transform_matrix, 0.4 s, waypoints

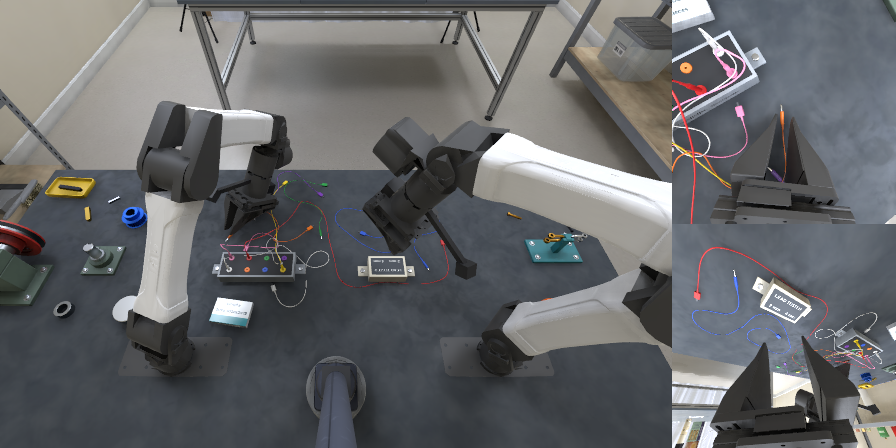R 234 -125 123, 23 23 -94, -71 71 0, 45. L 336 246 26, -40 36 -84, 67 75 0, 18. Head 0 54. Camera -87 0 635, 58 0 -81, 0 -100 0
right matrix: -0.668 -0.707 0.230 0.234 -0.668 0.707 0.234 -0.125 -0.328 0.003 -0.945 0.123; gripper: 0.045
left matrix: -0.629 0.667 -0.399 0.336 0.561 0.745 0.361 0.246 0.538 0.003 -0.843 0.026; gripper: 0.018
head: 0.001 0.951

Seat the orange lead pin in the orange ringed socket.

right matrix: -0.668 -0.707 0.230 0.234 -0.667 0.707 0.234 -0.125 -0.328 0.003 -0.945 0.123; gripper: 0.044
left matrix: -0.631 0.667 -0.398 0.334 0.561 0.745 0.360 0.246 0.537 0.004 -0.844 0.014
head: 0.002 0.951
